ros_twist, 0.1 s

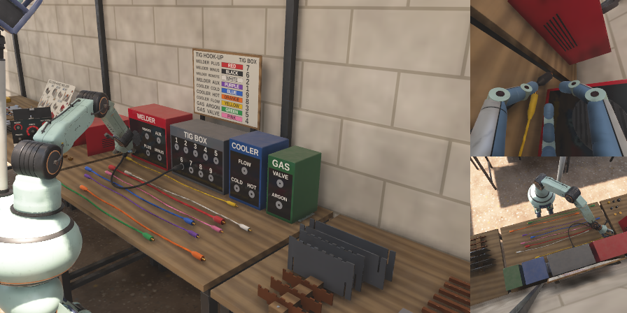R 612 537 70, 43 74 -52, 88 -22 43, 40, tips 0 -28 147, 24 14 147, -24 14 146. Base. Camera -529 -1393 782, 68 66 -33, 70 -71 1

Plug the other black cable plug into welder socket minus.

twist: {linear: {x: 0.043, y: 0.076, z: -0.028}, angular: {x: 0.26, y: -0.05, z: 0.09}}
gripper: {position: 0.025}
thumb: {thumb_x: 0.000, thumb_y: 0.060, thumb_z: -0.020}
index: {index_x: -0.080, index_y: -0.040, index_z: -0.030}
middle: {middle_x: 0.070, middle_y: -0.040, middle_z: -0.020}
cmd_vel: {linear: {x: 0.000, y: 0.000}, angular: {z: 0.00}}
